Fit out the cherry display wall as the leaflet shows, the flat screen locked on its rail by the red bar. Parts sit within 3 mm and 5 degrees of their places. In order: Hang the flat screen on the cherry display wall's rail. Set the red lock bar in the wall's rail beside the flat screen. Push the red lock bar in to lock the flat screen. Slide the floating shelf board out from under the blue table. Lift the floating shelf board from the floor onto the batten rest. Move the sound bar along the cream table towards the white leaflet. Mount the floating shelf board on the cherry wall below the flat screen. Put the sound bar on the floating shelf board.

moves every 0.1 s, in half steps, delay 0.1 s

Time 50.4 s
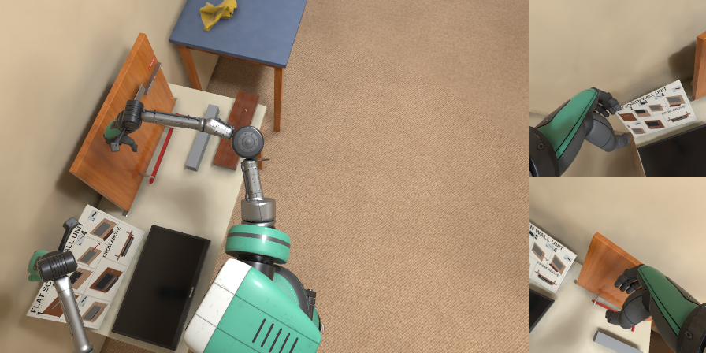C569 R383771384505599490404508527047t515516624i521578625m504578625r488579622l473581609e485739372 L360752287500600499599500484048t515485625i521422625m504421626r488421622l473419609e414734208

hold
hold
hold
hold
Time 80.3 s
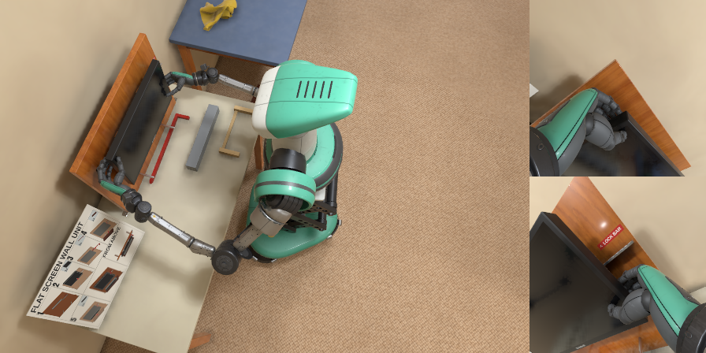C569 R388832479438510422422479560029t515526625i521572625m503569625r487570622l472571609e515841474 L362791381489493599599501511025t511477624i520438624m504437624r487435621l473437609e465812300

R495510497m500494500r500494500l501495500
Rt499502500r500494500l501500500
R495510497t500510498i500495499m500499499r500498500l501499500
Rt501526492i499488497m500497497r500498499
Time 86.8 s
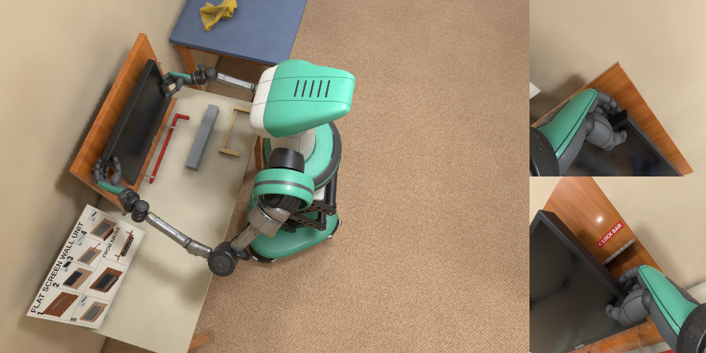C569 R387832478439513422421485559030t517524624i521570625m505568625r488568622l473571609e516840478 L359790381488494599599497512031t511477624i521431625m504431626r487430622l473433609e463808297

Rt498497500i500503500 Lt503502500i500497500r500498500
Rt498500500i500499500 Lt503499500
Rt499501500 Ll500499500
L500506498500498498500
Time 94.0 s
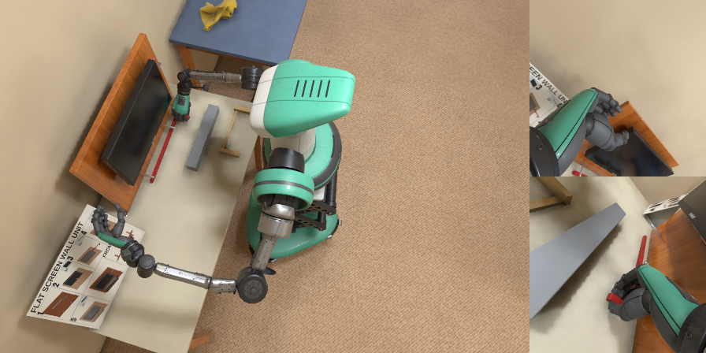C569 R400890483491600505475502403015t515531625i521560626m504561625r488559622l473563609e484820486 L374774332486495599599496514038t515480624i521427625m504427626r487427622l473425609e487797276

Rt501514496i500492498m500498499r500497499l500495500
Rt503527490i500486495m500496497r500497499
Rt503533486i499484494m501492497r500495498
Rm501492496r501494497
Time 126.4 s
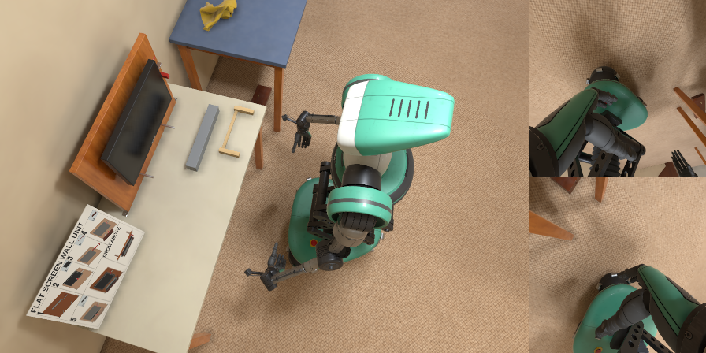C569 R540949466481570432533570563096t525483621i522607624m504616624r486615619l471605602e599844450 L509938327524526594495404528096t515512623i521394624m504394625r487394622l472396602e556842305

Rt512496496m500511495r499512493
Rt514498496i501508496m500509496r499509494
Rt514500496i501508495m500505498r499505496l498505497
Rt514501496i501508495m500504499
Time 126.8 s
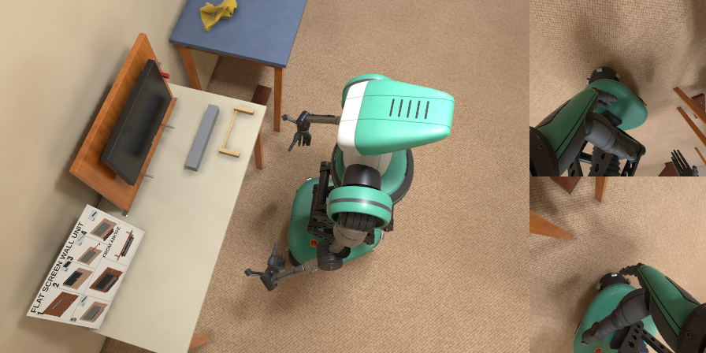C569 R540949466481570432534570563096t542474615i523614621m504632617r485631610l469606601e599844450 L509938327524526593495404528096t515512623i521394624m504394625r487394622l472396602e556842305

Rt514501495i501510493m500504498l498505497
Rt512501495i501513491m500504498l499504497
Rt511501496m500504499l499504496
Rt509501496l499505496
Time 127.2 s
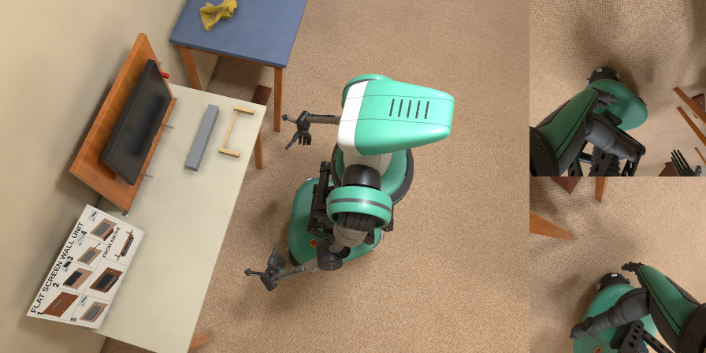C569 R540949466481570431534570563096t560475609i524627612m504637615r484634608l467611598e599844450 L509938327524526593495404528096t515512623i521394624m504394625r487394622l472396602e556842305

Rt509501496l498506495
Rt512500493 L500500500
R502504499t511501493 L500504500e502506501
R502514499t513501490e499514498 L502514499e503514503
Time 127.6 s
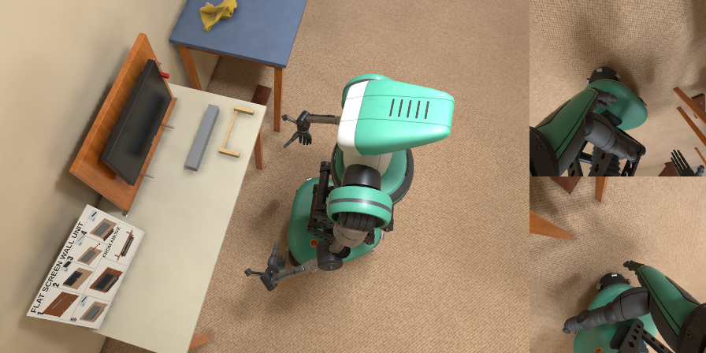C569 R540949466481570432534570563096t573479605i525632608m504640614r484634608l466617592e599844450 L509938327524526593495404528096t515512623i521394624m504394625r487394622l472396602e556842305

R502524499t513500488l500501499e499524496 L502524499e503526503
R500532500t511502491e498534494 L500532500e505536503
R502540499499500498500t508502494e500544494 L500540500e506546500
R501546498t507503494e498548494 L502548501e504550501
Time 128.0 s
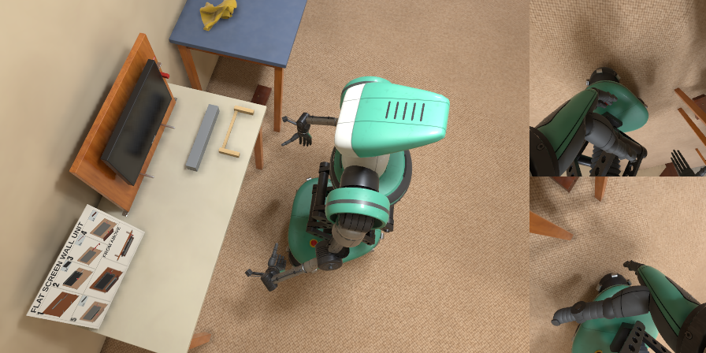C569 R540954466481570431534570563096t589481593i525632608m504640614r484634608l465618592e599848449 L510942327524527593495404528096t515512623i521394624m504394625r487394622l472396602e556847306

R502554499t509503491e492548494 L502554499499500498500e495550504
R502556501t510502489e490548495 L500554500e491548505
R502548499t508503491e496546495 L500548500e499548502
R499542498t508504489e501544496 L502544499e506548500
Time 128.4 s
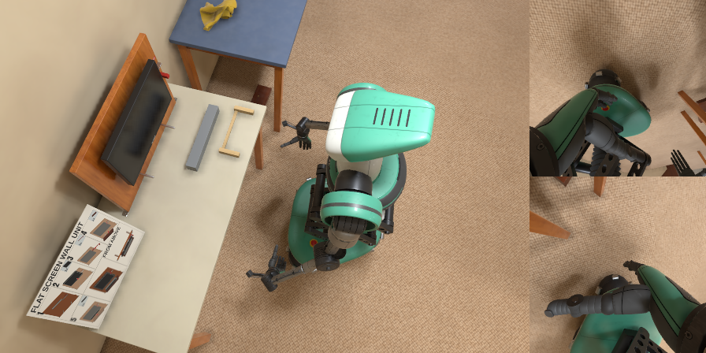C569 R541963465482570431534570563096t597484585i525632608m504640614r484634608l466618592e598858448 L510952327524526593494404529096t515512623i521394624m504394625r487394622l472396602e555857306

R500538500t508502487e503544497 L502540499e510548499
R500540500t507504489e501546498 L502540499e508550500
R500544500t506504492e499546496 L500542500e506550500
R502544499t505504492e501546496 L500542500e506550500
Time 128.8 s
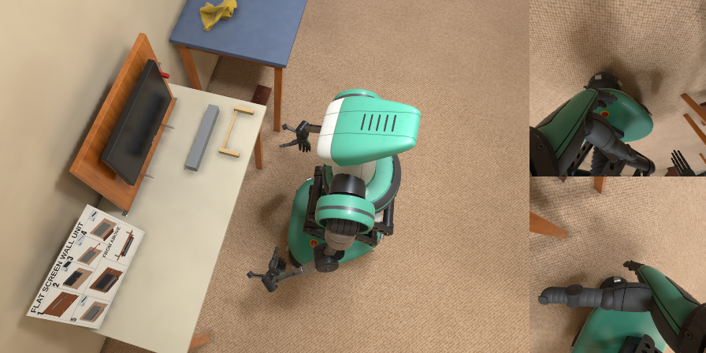C569 R541974465482570431534570563096t609490570i525632608m504640614r484634608l466618592e598868447 L510963327524527593494404529096t515512623i521394624m504394625r487394622l472396602e557867306

R501540502502500499500t504503494e503546495 L500540500e509550502
R502542499e501546496 L502542499e507550502
R500542500e501546496 L502542501e504548501
R500540500e501546496 L501540502e506548500
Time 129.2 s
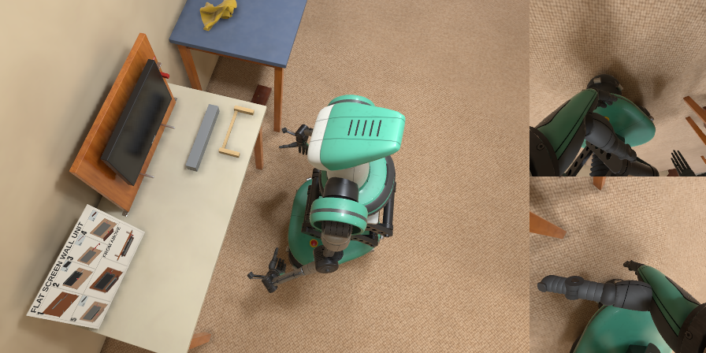C569 R541982465482571432534570563096t614497564i525632608m504640614r484634608l466618592e598877446 L511971326524527593494404529096t515512623i521394624m504394625r487394622l472396602e558877307

R500540500e499546496 L500542500e504548501
R502542499e501546496 L500542500e504548501
R500538500e501546498 L500538500e506548500
R500540500e501546498 L501540502e506548500
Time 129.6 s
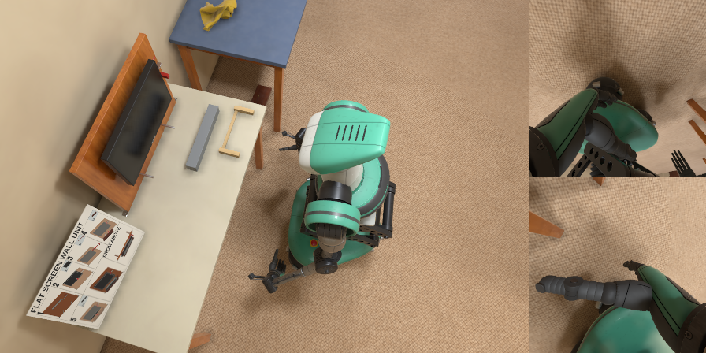C569 R542992465482571432534570563096t615495562i525632608m504640614r484634608l465618591e598887445 L511981326524527593494404529096t515512623i521394624m504394625r487394622l472396602e559887307

R500538500e501546496 L500538500e506548500
R500538500e501546496 L500538500e506548500
R500538500e501546496 L500538500e506548498
R500542500e499546496 L500542500e504548499
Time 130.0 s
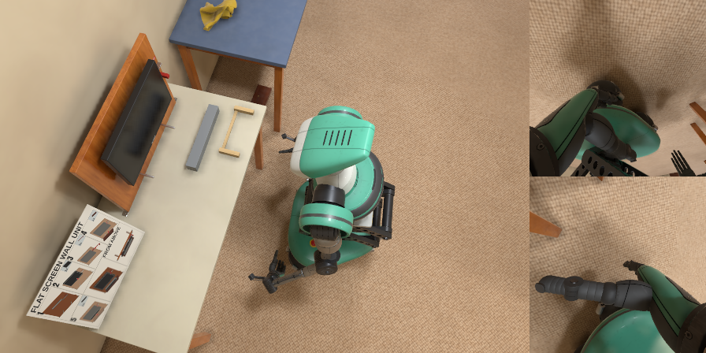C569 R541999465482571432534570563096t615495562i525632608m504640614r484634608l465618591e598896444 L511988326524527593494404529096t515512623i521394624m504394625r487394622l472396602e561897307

R500540500e499546496 L500540500e504548499
R498540501e498546494 L498540501e504548501
R498538499e500546494 L499536502e506548500
R498536499e500546494 L496536501e506548498
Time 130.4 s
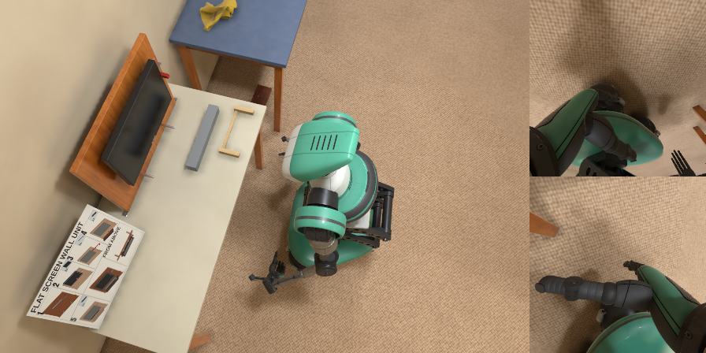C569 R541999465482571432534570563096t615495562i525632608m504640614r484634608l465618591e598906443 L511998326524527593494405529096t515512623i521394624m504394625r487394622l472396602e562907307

R496532501e504544493 L496532501e508546498
R497524503e504542491 L496524499e510542497
R496514501499500502500e502528491 L498514501501500502500e508528498
R496504499e500512492 L496504501e502512499
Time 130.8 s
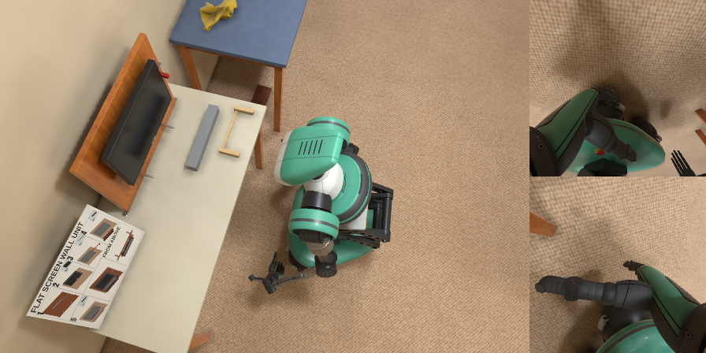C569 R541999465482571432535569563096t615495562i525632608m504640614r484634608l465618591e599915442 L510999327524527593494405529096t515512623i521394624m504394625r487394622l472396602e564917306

R496500501
hold
hold
hold
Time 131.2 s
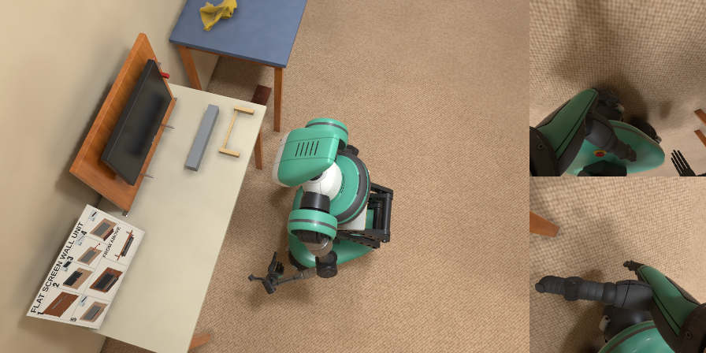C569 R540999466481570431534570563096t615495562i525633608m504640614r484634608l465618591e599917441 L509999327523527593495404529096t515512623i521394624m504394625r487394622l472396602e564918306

Rt498502507
Rt491508522
Rt489514522
Rt486524522
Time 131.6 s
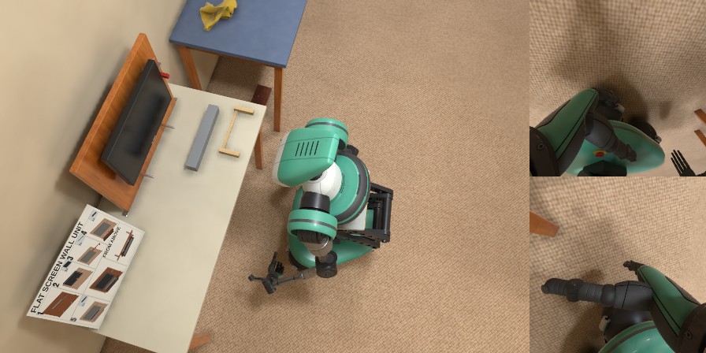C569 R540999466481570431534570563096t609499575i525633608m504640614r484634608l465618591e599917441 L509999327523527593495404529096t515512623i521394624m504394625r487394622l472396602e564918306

Rt483528520
Rt482530515
Rt480531509
Rt480531503
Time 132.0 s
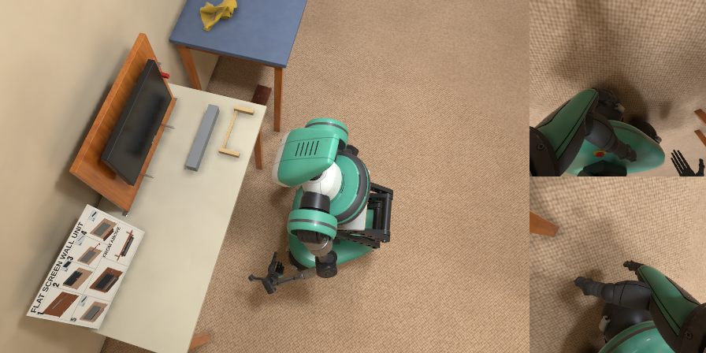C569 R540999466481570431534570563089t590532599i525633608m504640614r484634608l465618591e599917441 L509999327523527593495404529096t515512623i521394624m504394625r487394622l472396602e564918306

Rt481529499
Rt486522496
hold
Rt496506497
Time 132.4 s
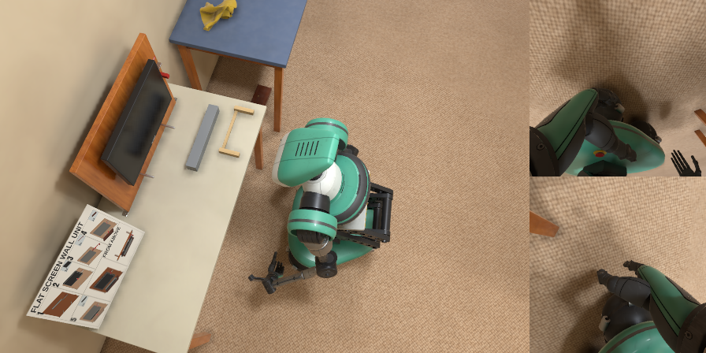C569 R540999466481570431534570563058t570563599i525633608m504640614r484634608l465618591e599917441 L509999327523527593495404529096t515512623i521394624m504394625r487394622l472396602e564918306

Rt499502498
R497506503502500501500t501501498
R493514506505498503500e501500516
R485526513508496506500e496500530
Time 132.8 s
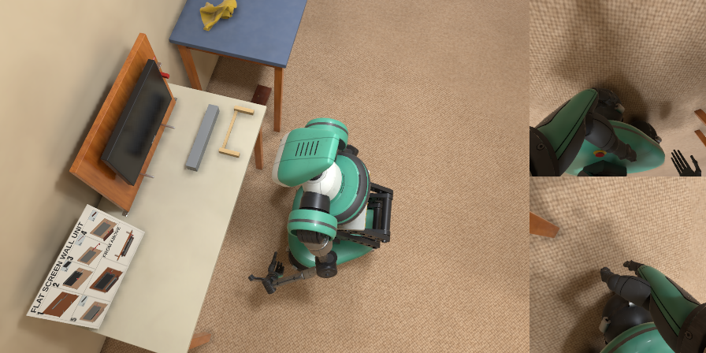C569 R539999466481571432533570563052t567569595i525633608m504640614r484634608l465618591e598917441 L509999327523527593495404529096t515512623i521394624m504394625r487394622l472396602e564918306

R479536521511494509500t501500499e488502539
R469548528514492513500e477506544
R466560533517492516500e466512539
R462566536520490517500e451518525
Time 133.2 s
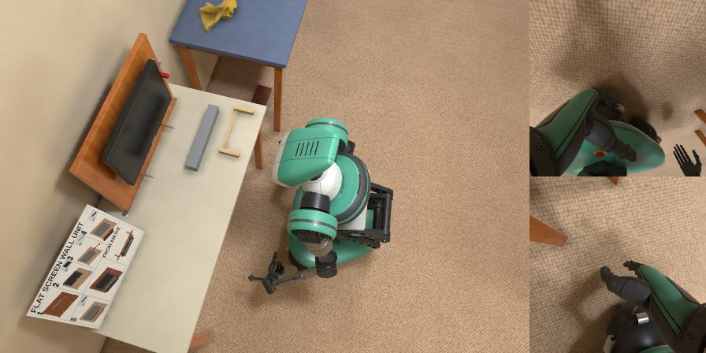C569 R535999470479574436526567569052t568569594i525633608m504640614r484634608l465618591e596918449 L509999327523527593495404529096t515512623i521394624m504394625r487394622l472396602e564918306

R461568536521490517500t499500501e439522513
R462568534521490517500e431522512
R464566533521490515500t498500502
R467556528518492513500
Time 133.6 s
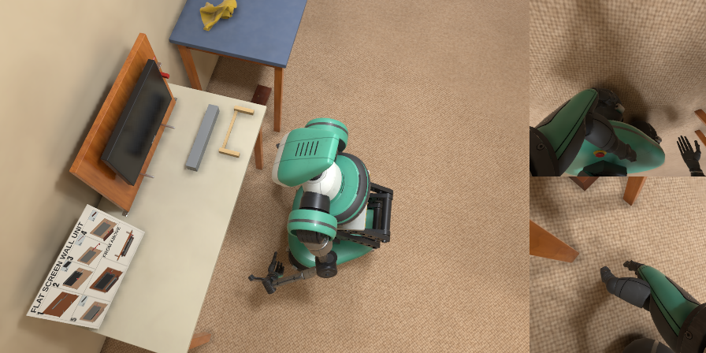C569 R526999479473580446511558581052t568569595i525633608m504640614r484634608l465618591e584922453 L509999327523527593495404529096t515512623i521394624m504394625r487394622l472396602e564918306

R474544524515494510500t498499501
R484530515510496507500
R491518511507498504500
R497510505t501500500
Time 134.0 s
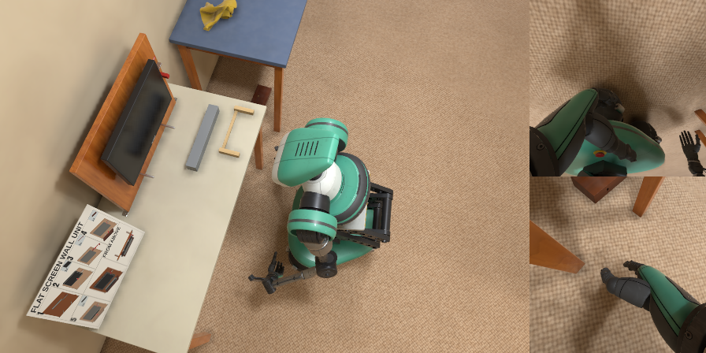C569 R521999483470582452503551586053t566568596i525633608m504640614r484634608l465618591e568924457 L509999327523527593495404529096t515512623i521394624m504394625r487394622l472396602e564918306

hold
hold
Rt501501499
B500499500
B498492504
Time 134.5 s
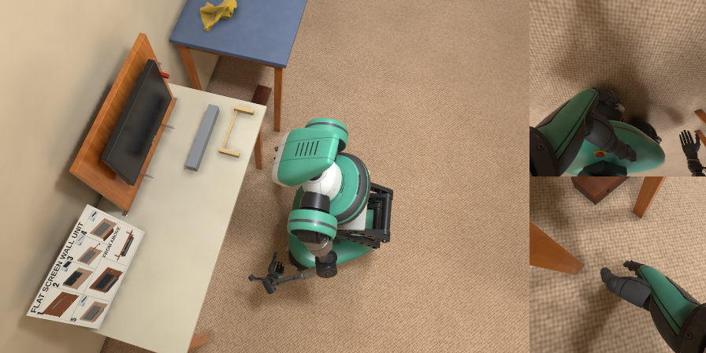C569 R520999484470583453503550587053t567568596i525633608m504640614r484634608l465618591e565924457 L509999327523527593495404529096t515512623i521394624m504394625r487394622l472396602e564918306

Rt501500499 B494480512
B490466520
B487457526
B485453528
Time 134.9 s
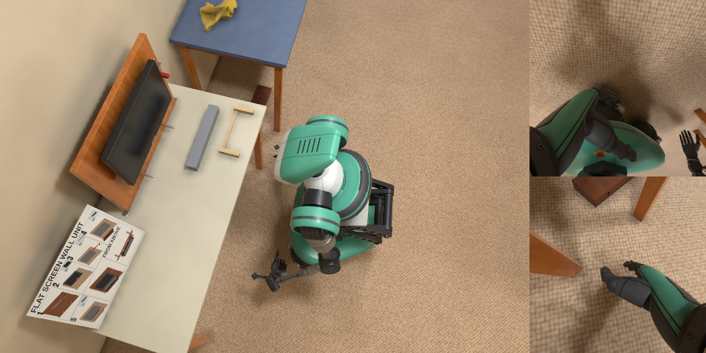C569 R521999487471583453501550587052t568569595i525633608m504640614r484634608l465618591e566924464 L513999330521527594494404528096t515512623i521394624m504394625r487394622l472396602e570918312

Rt499500501 B486454527
B488461523
B492472517
Rt499500501 B496486509
